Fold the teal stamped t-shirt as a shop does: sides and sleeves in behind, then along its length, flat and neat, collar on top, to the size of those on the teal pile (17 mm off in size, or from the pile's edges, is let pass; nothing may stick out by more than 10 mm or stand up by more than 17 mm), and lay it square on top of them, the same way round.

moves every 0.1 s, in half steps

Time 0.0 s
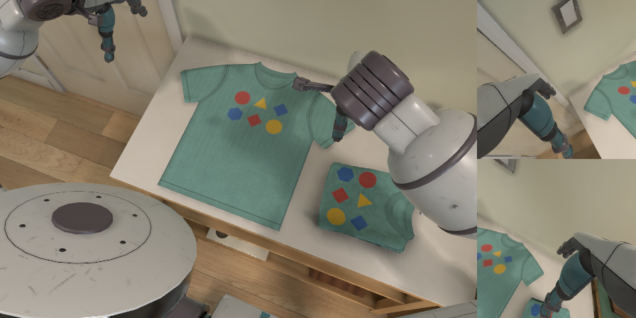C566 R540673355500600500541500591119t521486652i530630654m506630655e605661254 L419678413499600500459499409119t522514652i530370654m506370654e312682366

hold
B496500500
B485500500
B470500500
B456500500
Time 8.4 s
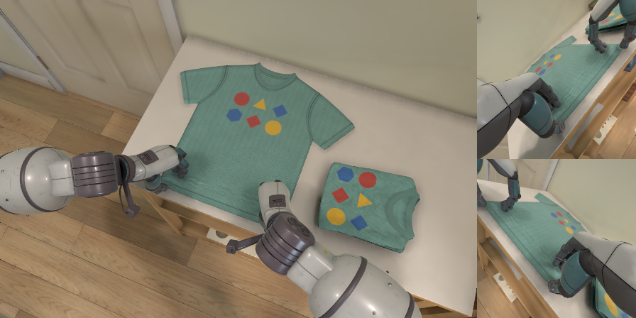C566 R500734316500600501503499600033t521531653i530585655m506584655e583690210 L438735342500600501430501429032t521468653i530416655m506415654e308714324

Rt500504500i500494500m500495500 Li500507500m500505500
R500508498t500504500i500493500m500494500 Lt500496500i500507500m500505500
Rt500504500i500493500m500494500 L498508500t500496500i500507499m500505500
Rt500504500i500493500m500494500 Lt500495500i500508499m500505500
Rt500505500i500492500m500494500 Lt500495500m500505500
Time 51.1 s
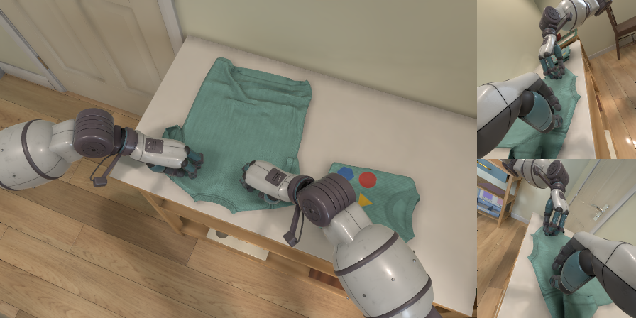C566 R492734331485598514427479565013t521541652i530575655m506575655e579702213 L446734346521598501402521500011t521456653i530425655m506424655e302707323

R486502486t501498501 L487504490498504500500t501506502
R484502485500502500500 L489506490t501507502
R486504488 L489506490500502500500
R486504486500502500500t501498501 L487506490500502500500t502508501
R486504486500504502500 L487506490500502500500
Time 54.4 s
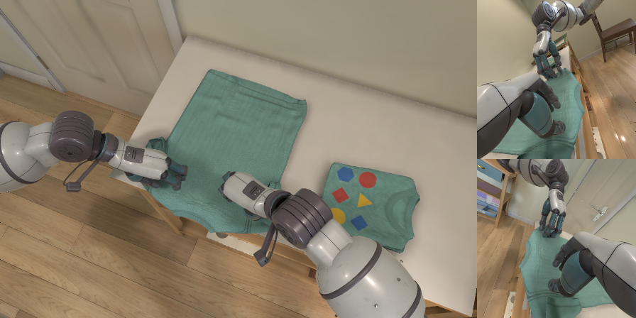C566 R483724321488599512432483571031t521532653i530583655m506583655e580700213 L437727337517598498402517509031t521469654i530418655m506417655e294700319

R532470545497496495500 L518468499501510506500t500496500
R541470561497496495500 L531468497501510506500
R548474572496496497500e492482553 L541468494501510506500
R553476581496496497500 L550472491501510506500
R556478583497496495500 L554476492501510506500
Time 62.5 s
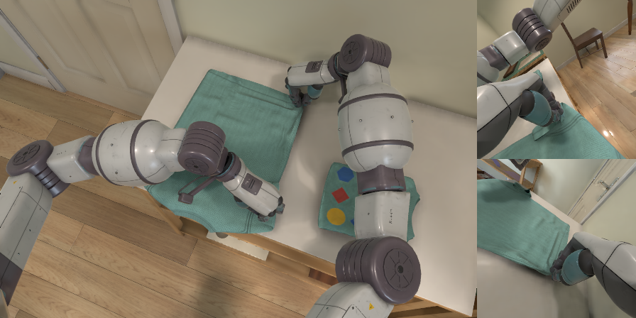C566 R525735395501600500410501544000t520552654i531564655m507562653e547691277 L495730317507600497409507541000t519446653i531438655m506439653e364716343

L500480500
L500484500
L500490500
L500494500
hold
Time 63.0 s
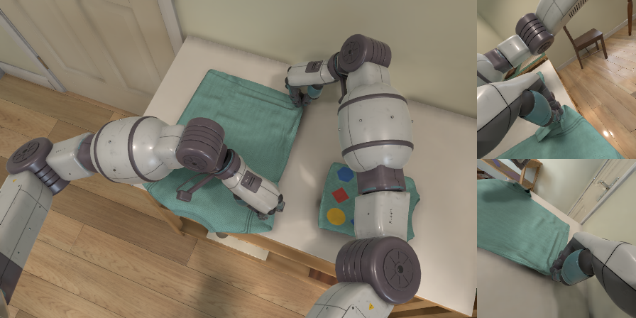C566 R525735395501600500410501544000t520552654i531564655m507562653e547691277 L495727317507600497409507541000t519446653i531438655m506439653e364714343

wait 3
R500498500 L500498500
R498496500 L498494502
R498494500 L497490504
R498492502498500500500 L497486504
R498490502498500498500 L495482505498500498500
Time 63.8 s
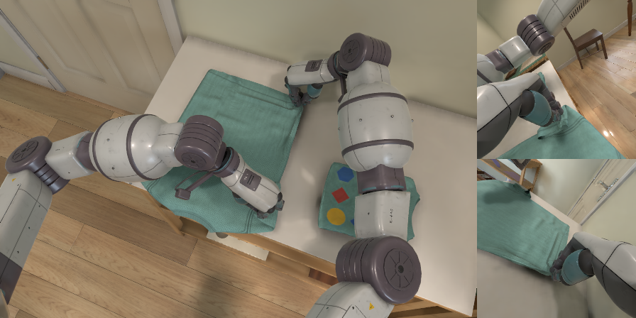C566 R525733395501600500410501544000t520552654i531564655m507562653e547690277 L494725318507600497409507541000t519446653i531438655m506439653e364713344

R496488501 L493480507
R496486501498500498500e501484504 L490476511498500498500
R493484503497500495500 L488474512498500498500t502502501i499498500m500496502
R493484503 L486474514498500498500
R489484504499500496500 L483474516499500496500t502502500
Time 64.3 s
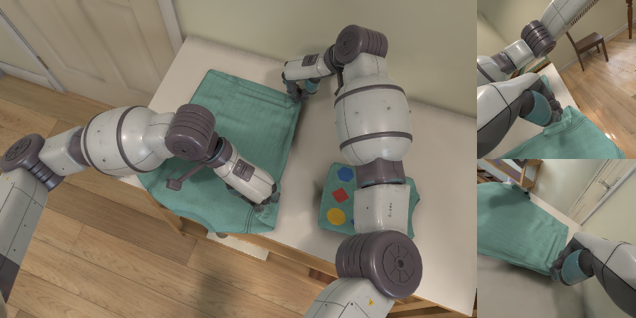C566 R524729395504600498410504544000t519552654i531564655m507562654e547687279 L492718320509599496409510541000t520448654i530435655m506437654e362711345

R491484505499500496500 L482476515499500496500e477486505
R489486504497500495500 L480480515499500496500t502497499i500503499m500500499
R489488504497500495500 L477484517t502494498i500504498m500502499
R487488506497500495500 L475490517496500497500t502496499i500503499m500501500
R485490508497500493500 L473494518497500495500t502498499i500502499
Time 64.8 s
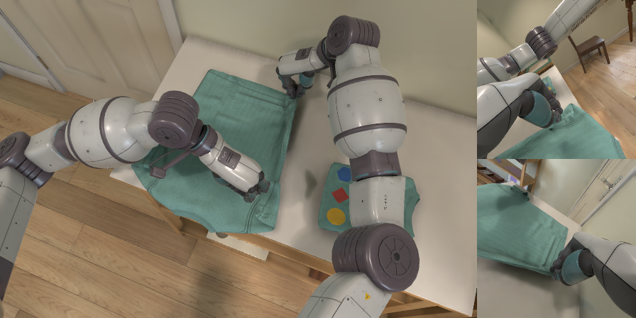C566 R521726397508600496411509544000t519552654i531564655m506563654e544683282 L486713325513599494410514541000t520448653i530435655m506436654e355709345

R483492508497500491500 L468496522497500493500i500501500
R481494507495500491500 L464494523
R480492509495500491500 L462496525497500495500
R480492511497500491500 L462496525497500493500i500502499
R480494511497500493500 L460498522497500495500
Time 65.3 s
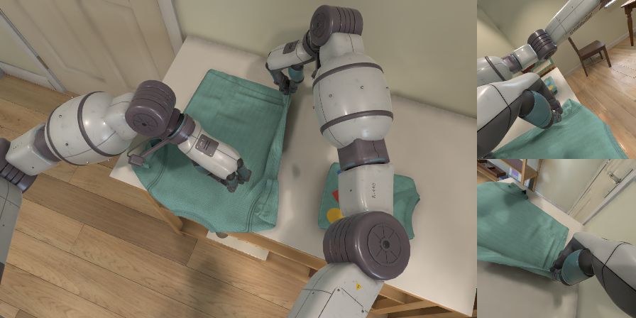C566 R516724399516598492412518544000t519552653i531564655m506563654e540680286 L477712331518598491411520541000t520449653i530435655m506436655e343710342

R480498509495500493500 L462498523499500496500
R480498509495500491500 L464500523499500496500
R480500509497500491500 L465502521497500495500
R481500507497500493500 L467504517497500495500t501497499e460498486
R483504508495500493500 L469510518497500495500
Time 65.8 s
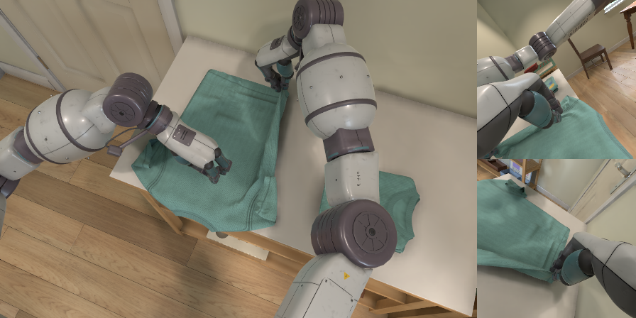C566 R511723401523597489413525543000t519553653i531564655m506563654e534677290 L467712336523597489412525540000t520449653i530435655m506436655e332711338

R485506508495500491500 L469516518497500495500
R483512508497500493500 L469524518499500496500m500501499
R483512508497500493500 L471526518499500494500
R487512506497500493500 L473528516499500496500
R487512506497500493500 L476528513497500495500
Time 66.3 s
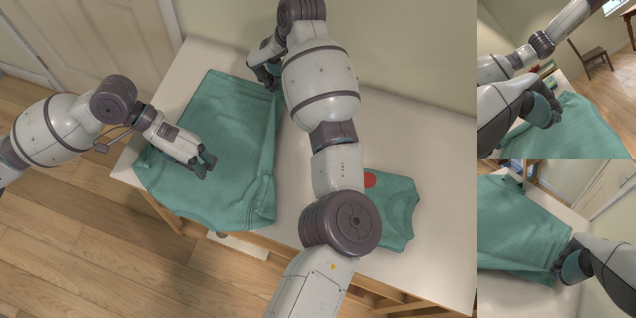C566 R507726403529595485415532542000t519553653i531564655m506563654e529676294 L459717340528595487413530539000t520449653i530435655m506437654e322714332

R489512506499500494500 L480526511
R489510506499500496500 L482524509498500498500
R491510503499500496500 L487520506
R493508503 L489516504500500498500
R496506501498500498500 L493510505500500498500
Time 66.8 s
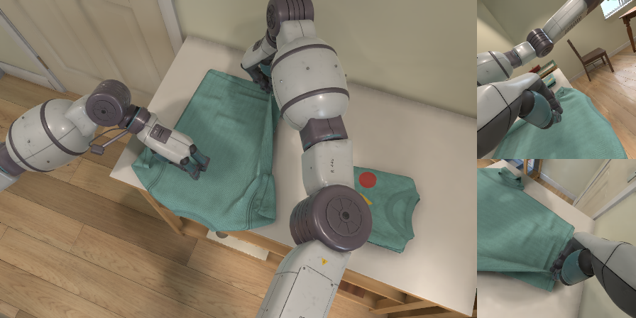C566 R505729404533593484417537541000t519553653i531564655m506563654e525676296 L454723342530594486414533539000t520449653i530435655m506437654e317716328

R498504502 L495508503
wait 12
Lt501498499
hold
hold
hold
hold
hold
hold
hold
hold
hold
hold
hold
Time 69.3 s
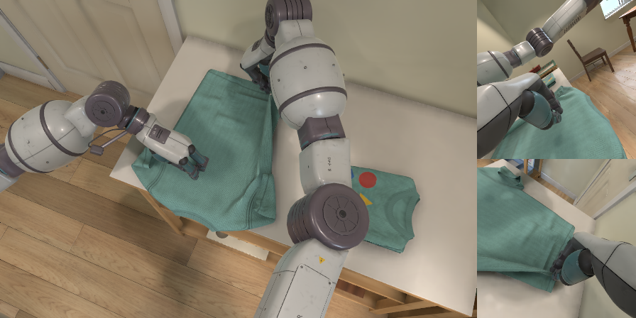C566 R505729404533593483417537541000t519553653i531564656m506563654e524676297 L454724343531594486414534539000t520449652i530435655m506437654e317716327

L505498497
L511496494500498502500t501502500i500496500m500496500
L520494489501498504500t501514501i501486501m500486501
L529490484503500507500t501524501i501476501m500482501e525490520
L538488477503498507500t500523500i500481500m500480500
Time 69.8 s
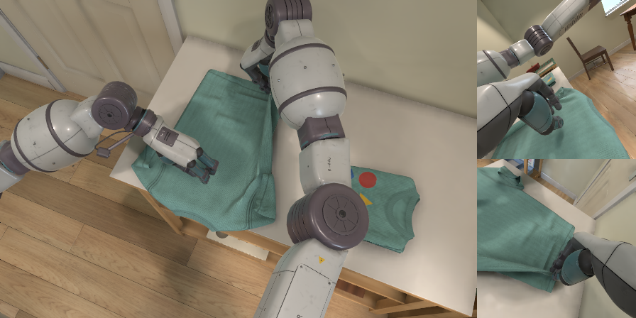C566 R505729404533593483417537541000t519553653i531564656m506563654e524676297 L459723340527595487413530539024t521465653i531419656m506422655e320715330

L544488474505498509500t500514500i499486500m500485500
L547490473505498509500m500491500
L549490473505498509500i500497500
L549494473505498509500t501500500
L549496473505498509500t501499500i500501499
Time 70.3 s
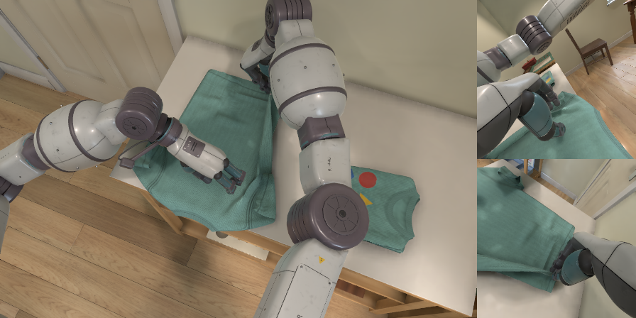C566 R505729404533593483417537541000t519553653i531564656m506563654e524676297 L472721333519598492410521538043t521474653i530410655m506411655e334714337

L549496473503498509500
L547500471503498509500
L547502473503496507500
L547504473503496507500e552492516
Re504494499 L546506475503498507500
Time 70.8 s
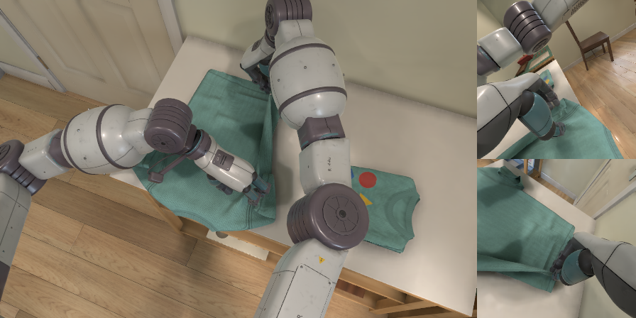C566 R504729404533593483417537541000t519553653i531564656m506563654e524676297 L484721326511599495407512536042t521473653i530411654m506411655e350713342

L546508475503498507500
L540508478503498505500
L533506483503498505500
L522504487
L513504492
